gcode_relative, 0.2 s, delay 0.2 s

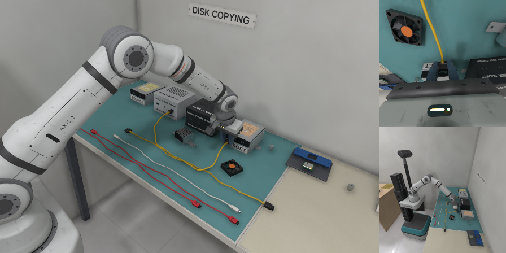R 756 -113 61, 35 4 -93, -10 100 0, 23. Base. Camera 44 -546 637, 63 56 -54, 70 -72 7

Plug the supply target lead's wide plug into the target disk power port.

G91 G1 X0.6 Y-0.1 Z-0.3 A0.0 B0.0 C0.0 S0.0
